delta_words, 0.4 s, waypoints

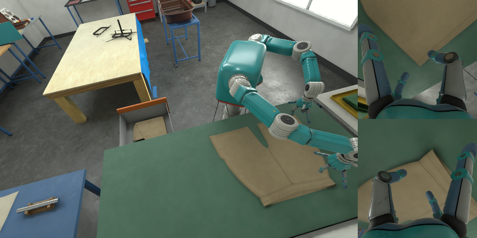R 662 900 348, 0 100 0, -98 0 -20, 60, tips 0 -37 123, 95 0 110, 0 36 123, -94 0 111. L 692 904 743, -1 100 0, -98 -1 -21, 59, tips 0 36 123, 95 0 110, 0 -36 123, -94 0 111. Base. Camera 1190, -9 76 65, 99 12 0

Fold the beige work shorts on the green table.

R left 1 down 3 near 3 ccw 1t500500500i503500497m500500500r497500498 L left 1 down 1 near 1 tipaway 0 open 1t500500500i502500498m500500500r497500497 B500500500
